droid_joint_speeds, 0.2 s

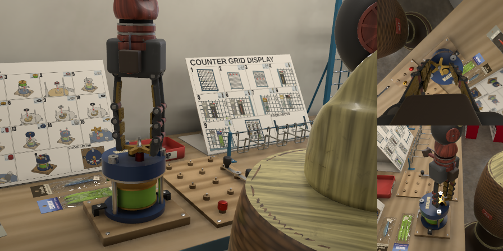R joints 15 -5 35 117 1 33 -118, 408 -96 169, 0 1 -100, 98 22 0, 52. Torso joints 269. Camera 84 472 385, 36 -89 -28, -93 -38 2

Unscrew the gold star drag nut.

[-0.02, -0.01, 0.00, 0.01, -0.03, 0.00, -1.94, 0.49, 0.000]
